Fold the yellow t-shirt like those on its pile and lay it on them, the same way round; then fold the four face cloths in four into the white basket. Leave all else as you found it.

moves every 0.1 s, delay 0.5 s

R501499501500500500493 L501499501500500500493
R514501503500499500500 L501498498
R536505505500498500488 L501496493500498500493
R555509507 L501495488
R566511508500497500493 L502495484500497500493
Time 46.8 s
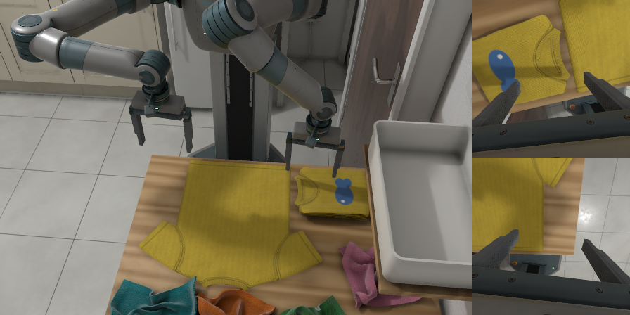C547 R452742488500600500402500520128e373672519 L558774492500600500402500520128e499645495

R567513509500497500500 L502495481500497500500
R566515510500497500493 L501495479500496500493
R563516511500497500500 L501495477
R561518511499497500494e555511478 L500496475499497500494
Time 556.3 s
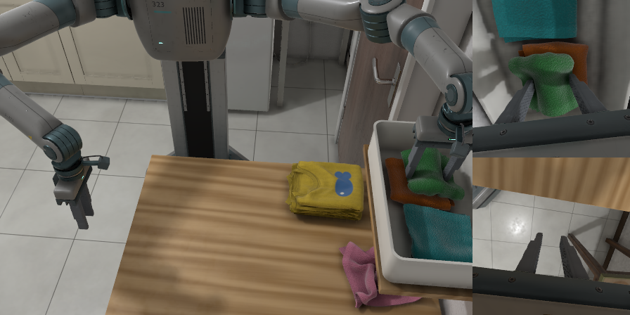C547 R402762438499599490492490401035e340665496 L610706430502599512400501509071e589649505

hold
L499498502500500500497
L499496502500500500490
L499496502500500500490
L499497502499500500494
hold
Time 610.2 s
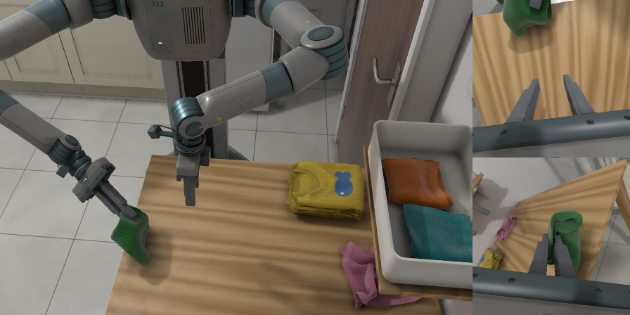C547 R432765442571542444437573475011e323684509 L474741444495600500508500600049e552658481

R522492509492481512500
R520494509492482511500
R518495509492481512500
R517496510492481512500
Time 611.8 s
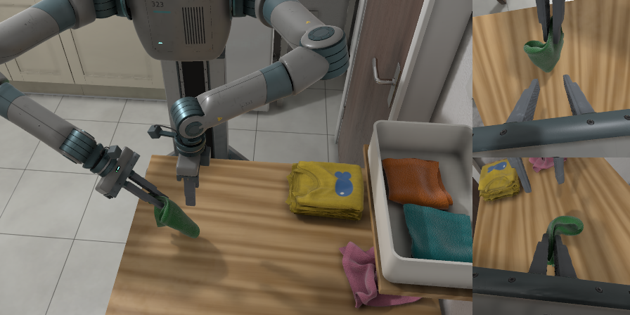C547 R454757449571569487463522410011e338673496 L474741444495600500508500600049e552658481

R495497492493486514500e524484488
R495497494495490511500
R497498497496494506500
hold
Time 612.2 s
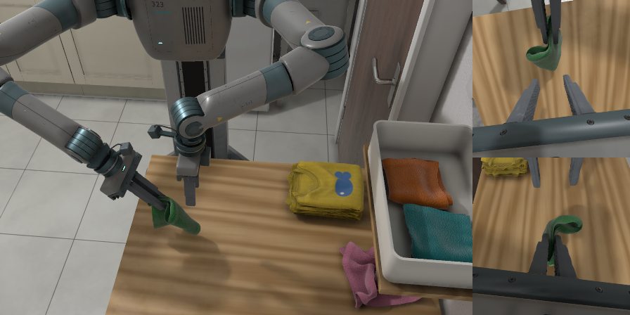C547 R454757448562578494478510403011e344671493 L474741444495600500508500600049e552658481

hold
hold
hold
hold
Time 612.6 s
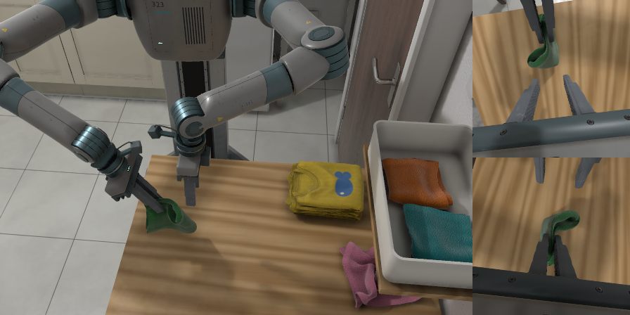C547 R452757446551586496491501400011e350666489 L474741444495600500508500600049e552658481

R501499501500499500500
hold
hold
hold
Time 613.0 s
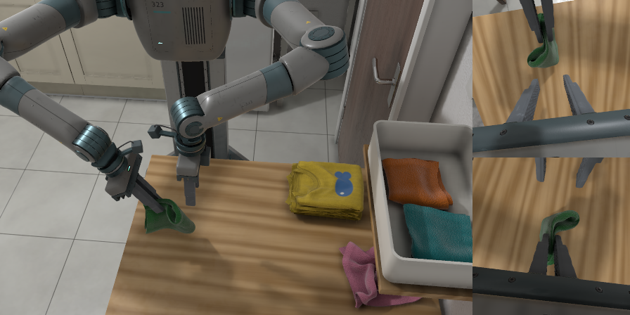C547 R452757446550587496492500400011e351664489 L474741444495600500508500600049e552658481

hold
hold
hold
hold
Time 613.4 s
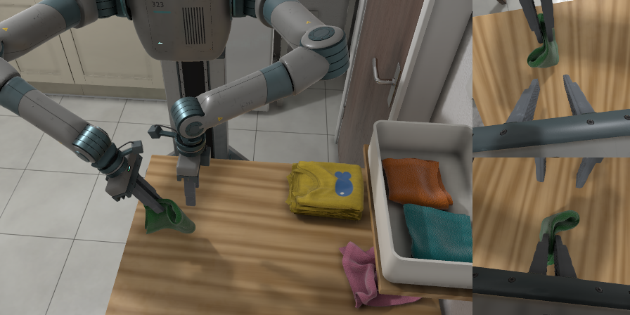C547 R452757446550587496492500400011e351665489 L474741444495600500508500600049e552658481

hold
hold
hold
hold
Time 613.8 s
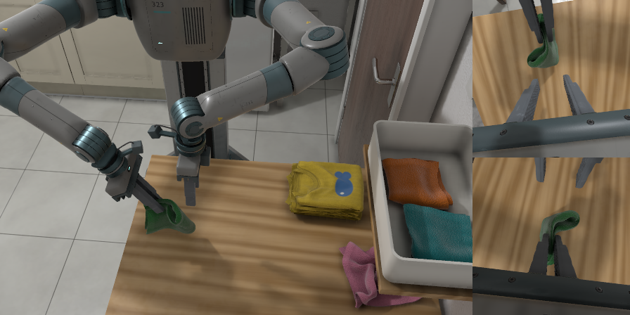C547 R452757446550587496492500400011e351665489 L474741444495600500508500600049e552658481

hold
hold
hold
hold
hold
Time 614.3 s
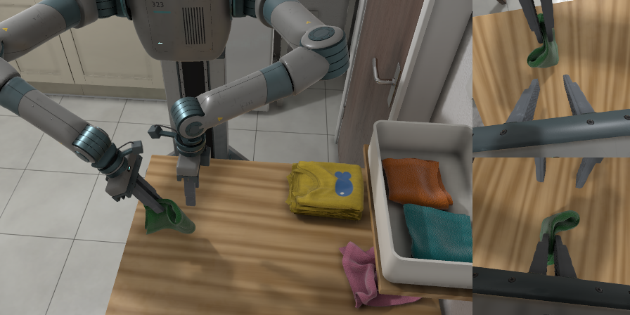C547 R452757446550587496492501400011e351665489 L474741444495600500508500600049e552658481

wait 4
R500496501500499506500 L499500501501500506503
R500493501500499512500 L497500501501500512507
R501491501501499518500 L497501502502500518500
R502490501501500520500 L497501502502500520505
R501490501501500521500e547469488 L497501502502500520500
R500489501501500520500e548471490 L495501501501500520505
R499489501501499520500e549474491 L494501502502500520500
R499489502501499520500e550479492 L494502502502500520504
